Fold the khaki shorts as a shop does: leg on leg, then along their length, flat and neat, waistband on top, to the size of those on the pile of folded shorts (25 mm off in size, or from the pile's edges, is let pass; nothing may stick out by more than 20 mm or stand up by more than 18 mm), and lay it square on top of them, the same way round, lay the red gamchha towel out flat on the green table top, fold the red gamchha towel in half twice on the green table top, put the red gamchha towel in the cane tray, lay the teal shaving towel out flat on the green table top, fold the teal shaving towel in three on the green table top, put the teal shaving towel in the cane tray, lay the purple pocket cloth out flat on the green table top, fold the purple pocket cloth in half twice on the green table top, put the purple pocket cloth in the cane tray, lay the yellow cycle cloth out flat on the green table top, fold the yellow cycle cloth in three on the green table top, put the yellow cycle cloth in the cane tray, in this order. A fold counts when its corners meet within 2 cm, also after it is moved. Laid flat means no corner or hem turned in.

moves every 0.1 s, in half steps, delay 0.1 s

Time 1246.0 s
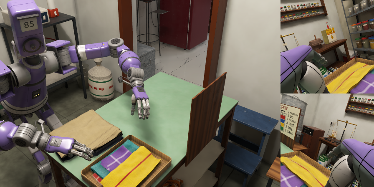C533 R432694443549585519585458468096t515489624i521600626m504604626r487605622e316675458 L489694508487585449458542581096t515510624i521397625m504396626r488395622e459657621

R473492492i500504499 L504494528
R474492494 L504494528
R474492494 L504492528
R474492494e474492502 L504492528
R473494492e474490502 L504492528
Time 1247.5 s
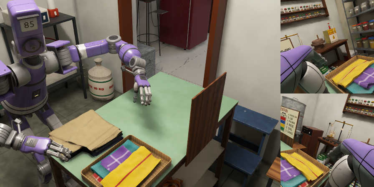C533 R413690439549585519585459468096t515489623i521604625m504604626r487605622e300672460 L492690528487585449458542581096t515510624i521397625m504396625r488395622e455658637

hold
R500500500
hold
hold
hold
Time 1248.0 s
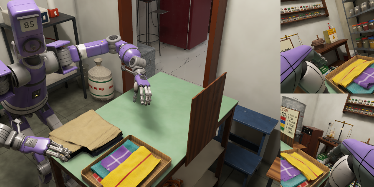C533 R413690439549585519585459468096t515489623i521604625m504604626r487605622e300672460 L492690528487585449458542581096t515510624i521397625m504396625r488395622e455658638

hold
hold
hold
hold
hold
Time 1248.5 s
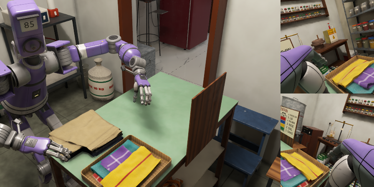C533 R413690439549585519585459468096t515489623i521604625m504604626r487605622e300672460 L492690528487585449458542581096t515510624i521397625m504396625r488395622e455658638

done
